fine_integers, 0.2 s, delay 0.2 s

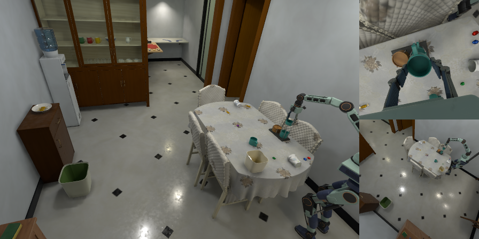R 676 10 994, 0 1 -100, -98 18 0, 71. Base. Camera -237 1845 2031, 73 -41 -55, -45 -89 6
67583,963,99360,-20052,24074,83,7138,0,0,0

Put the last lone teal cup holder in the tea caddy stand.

67517,1066,95600,-20062,24079,89,6379,-21,20,0
